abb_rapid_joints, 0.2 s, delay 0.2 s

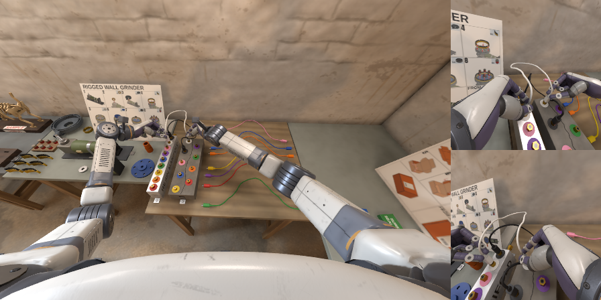R joints 50 0 -64 59 31 -28 79, 664 190 107, 4 78 -62, 100 -4 2, 0, tips 15 36 125, 16 54 126, 6 44 65, -10 41 58, -22 41 53. L joints 28 27 5 71 73 -71 -2, 638 294 128, 0 -75 -66, -100 4 -4, 0, tips 15 -37 125, 16 -55 126, 6 -43 69, -10 -40 61, -21 -40 55. Torso joints 811. Base. Head 0 52. Camera 125 0 656, 62 0 -78, 0 -100 0
T_ROB_R: MoveAbsJ [50.4,-0.3,-63.9,58.7,30.5,-27.6,78.6], vmax, fine, tool0;
T_ROB_R: g_MoveTo 0.0;
T_ROB_R: Set_thumb [15.1,36.4,124.6];
T_ROB_R: Set_index [16.3,53.5,125.9];
T_ROB_R: Set_middle [6.2,43.8,65.1];
T_ROB_R: Set_ring [-9.8,41.0,58.1];
T_ROB_R: Set_little [-21.6,41.1,52.6];
T_ROB_L: MoveAbsJ [27.6,26.6,4.6,71.2,73.2,-70.5,-2.3], vmax, fine, tool0;
T_ROB_L: g_MoveTo 0.0;
T_ROB_L: Set_thumb [15.2,-37.3,124.9];
T_ROB_L: Set_index [16.1,-54.7,126.0];
T_ROB_L: Set_middle [6.4,-43.4,69.3];
T_ROB_L: Set_ring [-10.1,-39.9,61.3];
T_ROB_L: Set_little [-20.8,-39.6,55.1];
Set_torso [810.9];
Set_base [0.0,0.0,0.0];
Set_head [0.0,51.6];

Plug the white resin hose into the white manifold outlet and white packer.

T_ROB_R: MoveAbsJ [49.9,-0.9,-64.1,57.1,30.5,-26.2,78.1], vmax, fine, tool0;
T_ROB_R: Set_thumb [16.0,47.7,120.6];
T_ROB_R: Set_index [18.2,40.8,121.1];
T_ROB_R: Set_middle [6.2,44.8,62.5];
T_ROB_R: Set_ring [-9.8,42.2,55.7];
T_ROB_R: Set_little [-21.5,41.6,51.4];
T_ROB_L: MoveAbsJ [27.2,26.5,4.7,70.8,73.3,-70.3,-2.8], vmax, fine, tool0;
T_ROB_L: g_MoveTo 0.5;
T_ROB_L: Set_thumb [16.0,-48.4,121.6];
T_ROB_L: Set_index [18.1,-41.7,122.1];
T_ROB_L: Set_middle [6.4,-43.4,64.6];
T_ROB_L: Set_ring [-10.0,-41.0,56.9];
T_ROB_L: Set_little [-20.9,-39.8,52.1];
Set_base [0.0,0.1,0.0];
Set_head [-0.1,51.6];
